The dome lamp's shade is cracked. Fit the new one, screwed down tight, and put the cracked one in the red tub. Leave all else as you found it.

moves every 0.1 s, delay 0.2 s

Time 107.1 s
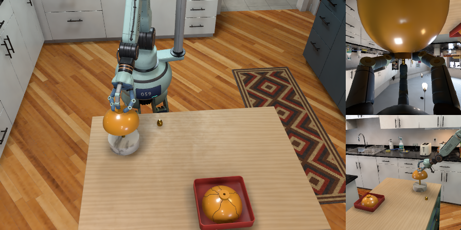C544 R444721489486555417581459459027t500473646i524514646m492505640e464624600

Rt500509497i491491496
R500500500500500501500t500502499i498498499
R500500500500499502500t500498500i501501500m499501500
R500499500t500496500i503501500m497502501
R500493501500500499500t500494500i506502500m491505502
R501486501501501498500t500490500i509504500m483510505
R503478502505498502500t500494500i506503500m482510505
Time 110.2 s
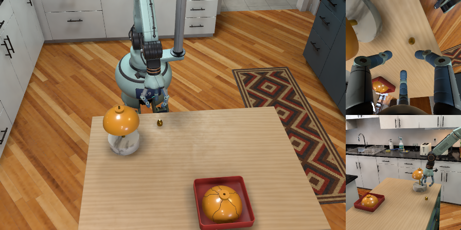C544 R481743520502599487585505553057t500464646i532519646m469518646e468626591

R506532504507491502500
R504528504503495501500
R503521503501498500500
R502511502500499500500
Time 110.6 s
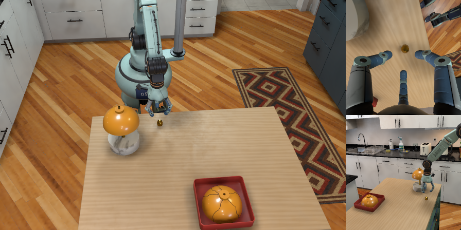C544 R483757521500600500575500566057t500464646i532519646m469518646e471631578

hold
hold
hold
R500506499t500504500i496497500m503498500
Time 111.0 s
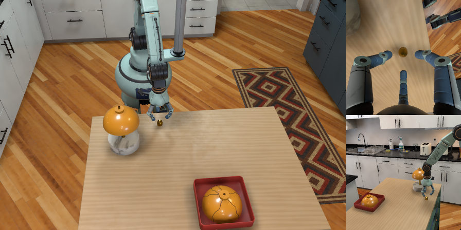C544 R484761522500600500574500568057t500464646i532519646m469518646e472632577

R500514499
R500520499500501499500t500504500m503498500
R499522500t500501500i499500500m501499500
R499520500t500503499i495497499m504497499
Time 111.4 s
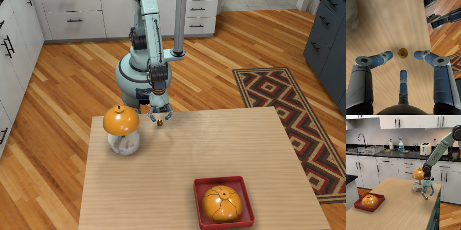C544 R484765522500600500574500567050t500467646i529517646m471517646e472634573

R500514500t500502500i498499500m502499500
R500507500t500504499i494497498m505497499
Rt500501501i500500501m500500501
R500500500t500503500i495497499m505497499
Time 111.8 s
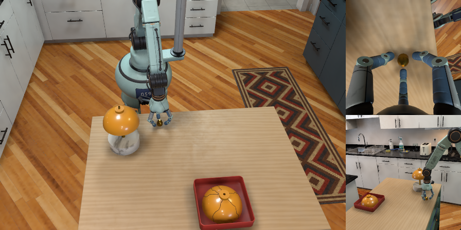C544 R484773522501600500574499567044t500470646i526515646m474515646e473637568

Rt500499501i502501501m499501501
Rt500504501i497498501m503498501
Ri497498501m503499501
Rt500505500m504498500
Rt500506500i495497500m505497500
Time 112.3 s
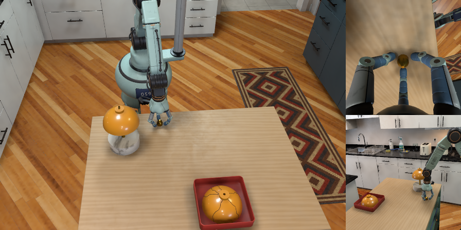C544 R484773522501600500574500567038t500473647i523514647m476514647e473637568

Rt500506500i495497500m504497500
Rt500506500i495497500m504497500
Rt500506500i495497500m505497500
Rt500502499i498499499m502499499
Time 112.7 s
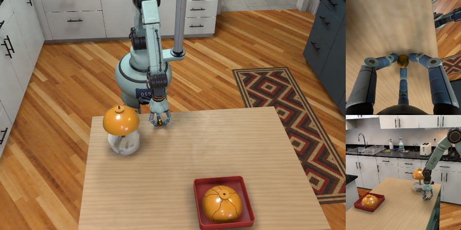C544 R484773522501600500574500567026t500479647i518510647m481511647e473637568

Rt500506497i493496496m507496496
Rt500510495i488493494m512493494
Rt500512494i485491492m515491492
Rm514491493
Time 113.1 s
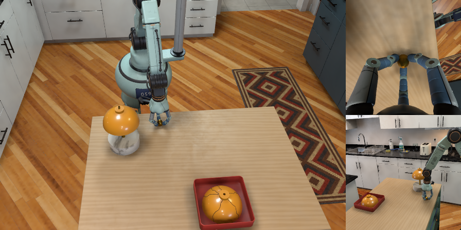C544 R484773522501600500574500567023t500481647i516510647m483510646e473637568

hold
hold
R500493500
R500484500
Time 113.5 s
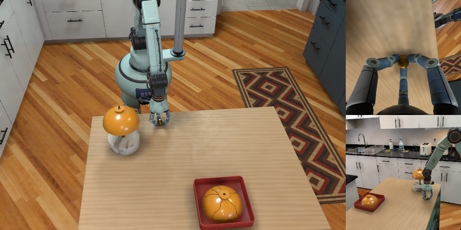C544 R484773522501600500574500567021t500482646i516509647m483510646e473637568

R499475499
R497466498
R495458497500498501500
R494453496500495501500
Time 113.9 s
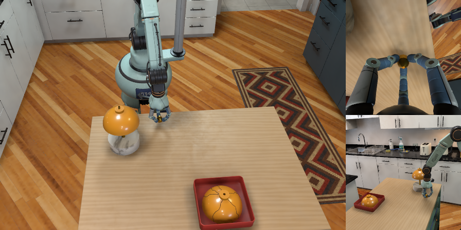C544 R483763521501600500574500567021t500482646i516509647m483510646e471633575

R493450494500493500500
R493450494501493500500
R493449494501492500500
R492450494500492501500
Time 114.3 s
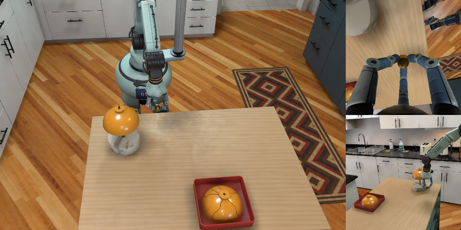C544 R480741519500600499568500573021t500482646i516509647m483510646e468627588

R489451492500492501500
R485454489501492500500
R478460482501492500500
R472468477500492501500
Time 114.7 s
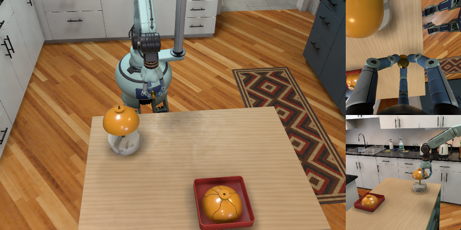C544 R475720515500600500559500581021t500482646i516509647m483510646e466625596

R467478472500492501500
R463486470500492501500
R461493468500492501500
R462497469500492501500
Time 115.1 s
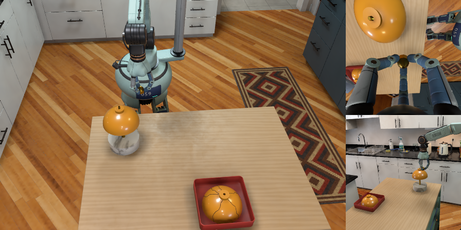C544 R461709504500600500548500588021t500482646i516509647m483510646e464627588

R466500473500493501500
R472501478499495501500
R482505486499497500500
R492509493
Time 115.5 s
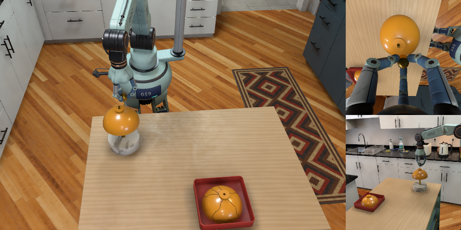C544 R447709492500600500539500592021t500482646i516509647m483510646e460632576

R498507497
R500502500500500501500
hold
R500500500
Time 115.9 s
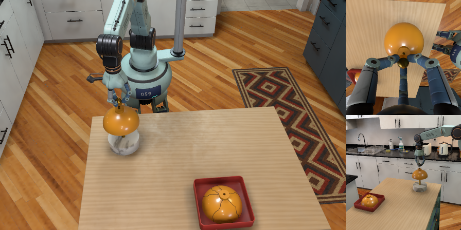C544 R444711490500600500538500593021t500482646i516509647m483510646e459633574

hold
R499502501
R499504502
R499505501
R500505500
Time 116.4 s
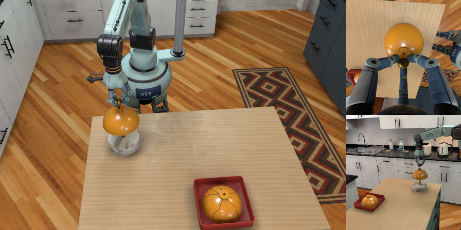C544 R444712490500600500538500593021t500482646i516509647m483510646e459633574

R500505500
R500505500
R500505500
R500505500
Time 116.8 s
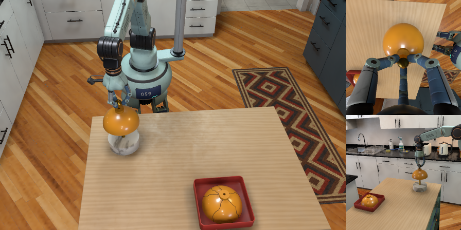C544 R444714491500600500538500593021t500482646i516509647m483510646e459633574

R500505500
R500505500
R500505500
R499505500
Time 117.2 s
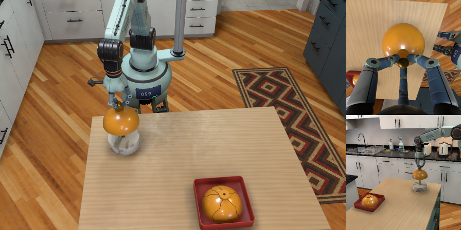C544 R444717491500600500538500593021t500482646i516509646m483510646e459633573

R500500500t500510496i487492493m512491493
hold
hold
hold
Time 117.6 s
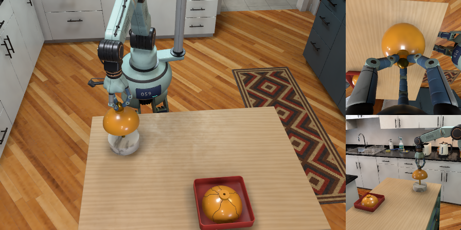C544 R444717491500600500538500593021t500481646i515509646m483510646e459633573

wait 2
R499500500500508500500
R499500500500518500500t500513494i485491491m514490492
R499500500500533499500m515490492
R499500500500546499500i485490491
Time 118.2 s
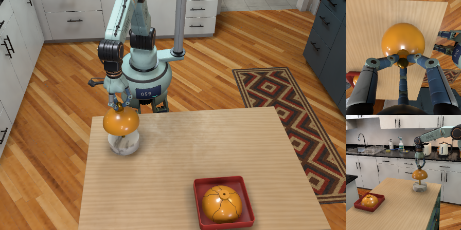C544 R444717491500600500546500589021t500481647i515509646m483509646e459633573

R499500500500551500500
R499500500500553500500
R499500500500553499500
R499500500500553499500
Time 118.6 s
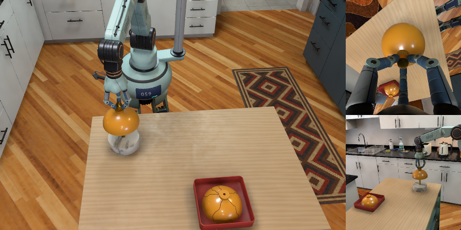C544 R444717491500600500591500541021t500481646i515509646m483510646e459633573

R498500500500553499500
R498500500500553499500
R498500500500554500500
R499500500500554500500m514488491
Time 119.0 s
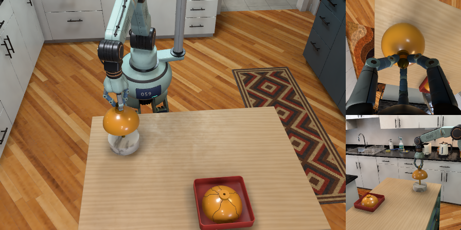C544 R444717491500600500593500463021t500482646i516509646m484510646e459633573

R499500500500553499500
R498500500500553499500
R498500501500553499500
R498500501500552499500
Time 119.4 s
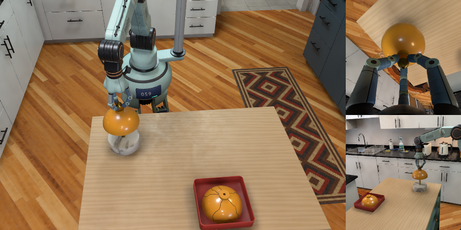C544 R445717490500600500538500407021t500482646i516509646m484510646e459633573

R498500501500553499500
R499500501500553499500
R499500501500554499500i483491491m512487492
R499500501500553500500
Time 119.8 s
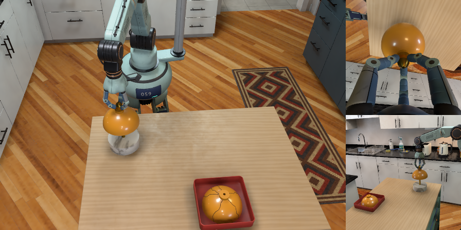C544 R444717490500600500460500408021t500482646i516509646m484510645e459633573

R499500501500553500500
R499500501500552499500
R499500501500553499500
R499500501500553499500
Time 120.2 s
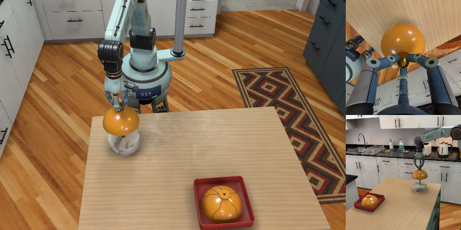C544 R444717490500600500406500465021t500481646i516509646m484509646e459633573

R499500501500553499500
R500500501500553500500
R500500501500553500500
R500500501500553499500
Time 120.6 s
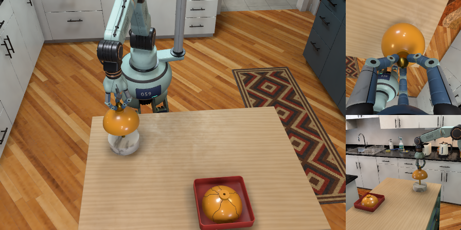C544 R444717490500600500409500543021t500480646i515508646m483508646e459633573

R500500501500553499500
R500500500500551500500i485491492m514490493
R500500500500539500500
R500500500500525500500
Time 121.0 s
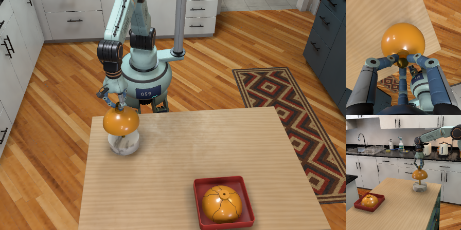C544 R444717491500600500467500594021t500480646i515508646m483508646e459633573

R500500500500512500500
hold
hold
R500501500500497500500t500511496i489493494m511492494
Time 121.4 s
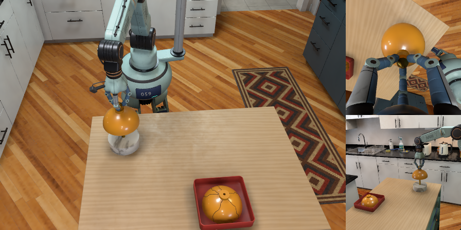C544 R444717491500600500499500600021t500481646i515508646m483509646e459633573

R500501500500493500500t500504498i496498498m504497498
R500501500500482500500t500499500i501500500m499501500
R500501500500470500500t500497500i503501500m498502500
R500501500500458501500t500496500i504502500m497503500
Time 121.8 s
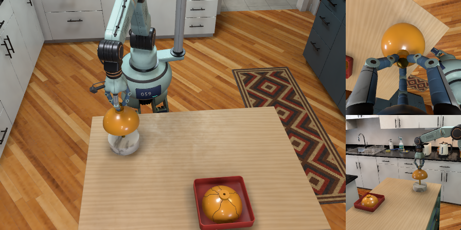C544 R444717491500600500490500600022t500480647i515509646m482508646e459633573

R500500500500449501500i503501500
R500500500500445501500m498501500
R500500500500445501500i502501500
R500500500500444500500i502501500m499501500
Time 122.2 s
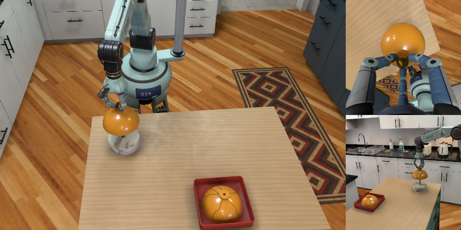C544 R444717491500600500431500573030t500476647i519511646m479511646e459633573

R500500500500444500500
R500500500500445501500
R500500500500445501500
R500500500500445501500i501501500
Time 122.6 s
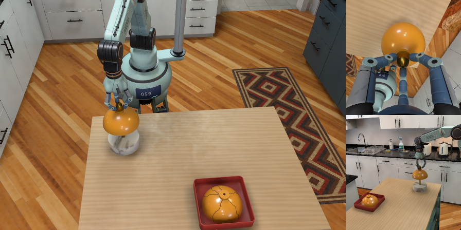C544 R444718491500600500400500497032t500476647i521512646m479512646e459633574

R500500499500445501500
R500500500500445500500
R500500500500445500500
R500500500500445501500
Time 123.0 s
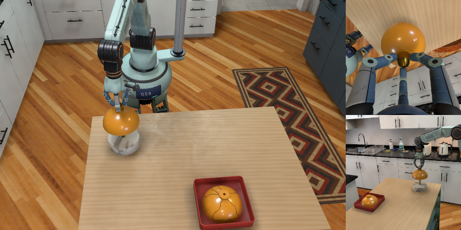C544 R444717491500600500435500424033t500476647i521512646m478512646e459633574

R500500500500445501500
R500500500500445501500
R500500500500445501500
R500500500500444501500
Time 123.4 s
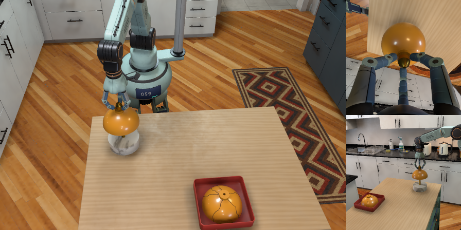C544 R444717491501600500512500401033t500476647i522513646m478512646e459633573

R500500500500445501500
R500500500500444501500
R500500500500445501500
R500500500500445501500
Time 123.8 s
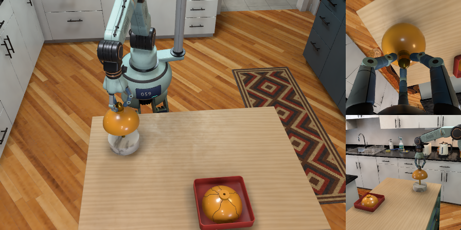C544 R444717491500600500582500443033t500476647i522513646m478512646e459633573

R500500500500444501500
R500500500500444501500
R500500500500445501500
R500500500500445501500
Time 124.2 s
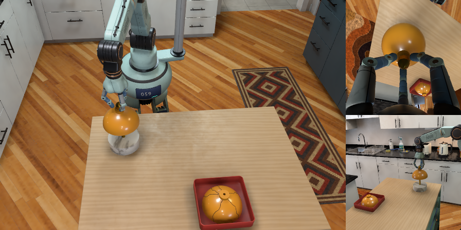C544 R444717491500600500597500523033t500476647i522513646m478512646e459633573

R500500500500447501500
R500500500500460501500
R500500500500475500500
R500500500500488500500
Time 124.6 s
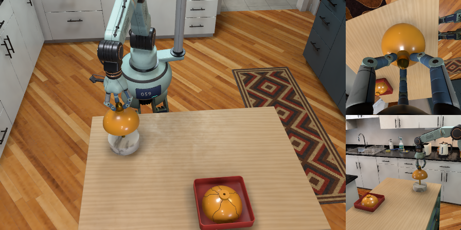C544 R444717491500600500552500585033t500476647i522513646m478512646e459633573

hold
hold
R500500500500502500500t500505500i497498500m504498500
R501500500500504500500
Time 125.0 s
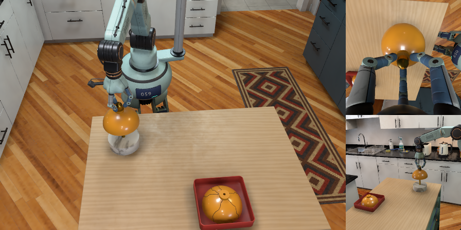C544 R444718491500600500538500593033t500476647i522513646m478512646e459633573

R501500500500505500500t500505500i497498500
R500500500500508500500t500505500i496498500m504498500
R500500500500516500500t500500499i496498500m504498500
R500500501500526500500t500500499i496498500m499500500
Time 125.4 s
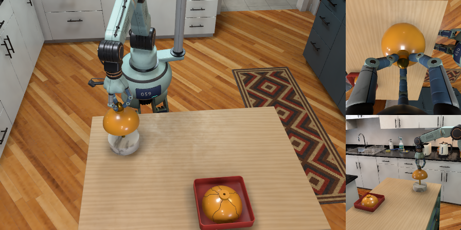C544 R444717491500600500544500590026t500480647i519511646m482510646e459633573

R500500501500539499500t500504498i498499499m502498499
R500500500500550499500t500510497i493496496m508494496
R499500500500555499500t500515494i489493493m514490492
R500500500500555500500t500515493i486492492m516488490
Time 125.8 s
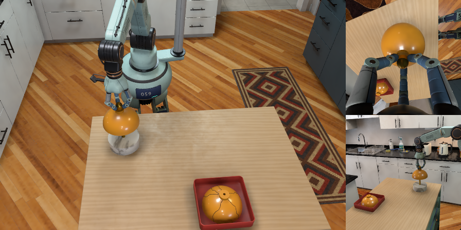C544 R444717491500600500580500560024t500480647i516509646m482511647e459633573

R500500500500555500500t500514494
R500500500500555499500i487491493m515487491
R500499500500556499500
R499499500500555499500
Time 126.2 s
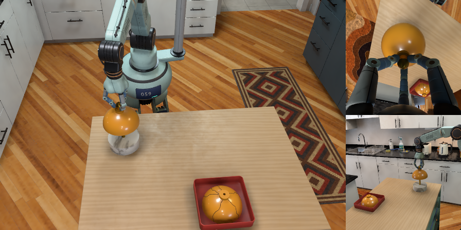C544 R444718491500600500598501481021t500482646i515510645m484512646e459633573

R499500500500555499500
R499500500500555499500m514486491
R499500500500556499500
R499500501500556499500
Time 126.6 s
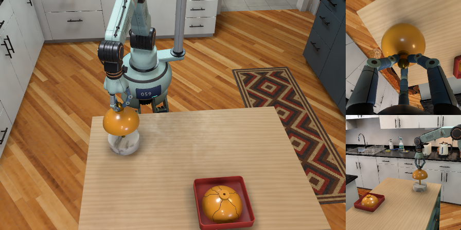C544 R445718491500600501552500415021t500482646i515510646m484512646e459633573

R499500501500556499500
R499500501500555499500i486491492m513485491
R499500501500555500500
R499500501500556500500
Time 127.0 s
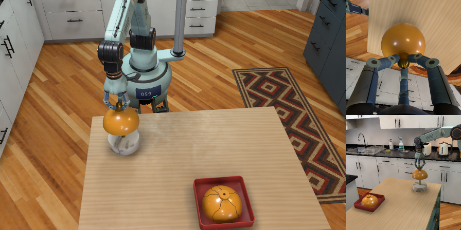C544 R445718491501600501471501404021t500482646i516510646m484512646e459633573

R499500501499556499500
R499500501499556499500
R499500501500555499500
R499500501500555499500i486492492m512485491
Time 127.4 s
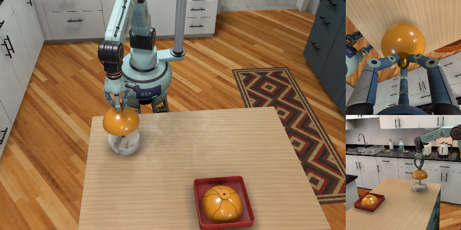C544 R445718490500600500409500458021t500482647i516509646m484511646e459633573

R499500501500555499500
R500500502500555500500
R500500502500555500500
R500500501500555499500
